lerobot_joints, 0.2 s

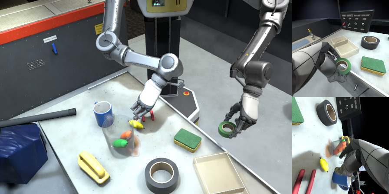R joints 58 21 -59 76 13 -111 60, 723 -183 99, -20 -53 -82, 93 -37 1, 22, tips 14 24 134, 16 78 135, 6 47 80, -11 44 72. L joints 71 46 -88 75 67 -23 68, 827 154 88, 0 -47 -88, -100 2 -2, 40, tips 12 -11 134, 16 -86 135, 7 -48 67, -11 -46 60. Torso joints 712. Camera 1418 -155 796, -75 1 -66, 5 100 -5
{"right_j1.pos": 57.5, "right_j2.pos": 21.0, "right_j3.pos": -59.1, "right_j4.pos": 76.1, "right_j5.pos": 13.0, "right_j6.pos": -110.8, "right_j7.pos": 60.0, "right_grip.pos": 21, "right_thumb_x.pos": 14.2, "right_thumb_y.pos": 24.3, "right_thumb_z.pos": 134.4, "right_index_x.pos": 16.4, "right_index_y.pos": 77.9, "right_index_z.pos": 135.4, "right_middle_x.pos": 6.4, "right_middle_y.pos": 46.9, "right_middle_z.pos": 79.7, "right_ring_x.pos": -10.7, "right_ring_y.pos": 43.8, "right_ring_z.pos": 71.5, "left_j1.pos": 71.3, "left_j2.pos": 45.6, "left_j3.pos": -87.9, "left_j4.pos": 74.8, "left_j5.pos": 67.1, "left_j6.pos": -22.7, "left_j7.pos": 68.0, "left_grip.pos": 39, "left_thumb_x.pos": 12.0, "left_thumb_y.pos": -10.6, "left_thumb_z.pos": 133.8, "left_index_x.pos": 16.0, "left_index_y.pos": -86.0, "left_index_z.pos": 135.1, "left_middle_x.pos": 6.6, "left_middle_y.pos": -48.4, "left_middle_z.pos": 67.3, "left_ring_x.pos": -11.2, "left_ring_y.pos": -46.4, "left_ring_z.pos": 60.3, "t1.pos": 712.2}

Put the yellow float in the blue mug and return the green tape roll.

{"right_j1.pos": 58.1, "right_j2.pos": 16.1, "right_j3.pos": -58.5, "right_j4.pos": 66.0, "right_j5.pos": 13.1, "right_j6.pos": -112.4, "right_j7.pos": 65.5, "right_grip.pos": 21, "right_thumb_x.pos": 14.4, "right_thumb_y.pos": 24.2, "right_thumb_z.pos": 134.4, "right_index_x.pos": 16.2, "right_index_y.pos": 77.8, "right_index_z.pos": 135.3, "right_middle_x.pos": 6.3, "right_middle_y.pos": 46.9, "right_middle_z.pos": 79.9, "right_ring_x.pos": -10.6, "right_ring_y.pos": 43.8, "right_ring_z.pos": 71.6, "left_j1.pos": 71.3, "left_j2.pos": 45.6, "left_j3.pos": -87.9, "left_j4.pos": 74.9, "left_j5.pos": 67.2, "left_j6.pos": -22.7, "left_j7.pos": 68.0, "left_grip.pos": 24, "left_thumb_x.pos": 16.0, "left_thumb_y.pos": -25.6, "left_thumb_z.pos": 133.8, "left_index_x.pos": 17.9, "left_index_y.pos": -72.3, "left_index_z.pos": 133.8, "left_middle_x.pos": 6.6, "left_middle_y.pos": -48.1, "left_middle_z.pos": 68.3, "left_ring_x.pos": -11.2, "left_ring_y.pos": -46.4, "left_ring_z.pos": 60.2, "t1.pos": 712.3}
